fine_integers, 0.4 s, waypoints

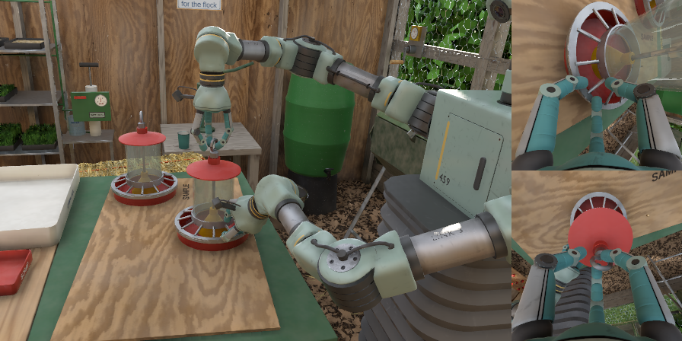R 557 -356 272, 0 0 -100, -77 -64 0, 22, tips 0 -26 147, 13 8 147, -13 8 147. L 510 -279 68, 34 -64 -69, 32 -61 72, 30, tips 0 23 147, 21 -12 147, -20 -11 147. Base. Camera 618 672 616, -16 -91 -37, -99 15 5
55741,-35589,27158,-28434,13350,10,2227,0,-2620,14695,1350,767,14676,-1347,804,14702,50960,-27879,6786,22805,5603,2451,3020,0,2290,14701,2071,-1157,14675,-1958,-1145,14683,0,0,0

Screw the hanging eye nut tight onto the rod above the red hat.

56009,-36016,27020,-24873,19178,24,2236,0,-2616,14700,1333,770,14679,-1330,808,14705,51053,-27669,5391,22962,5735,2448,4733,0,2279,14700,2253,-2076,14853,-2493,-3289,15023,-11,-5,1
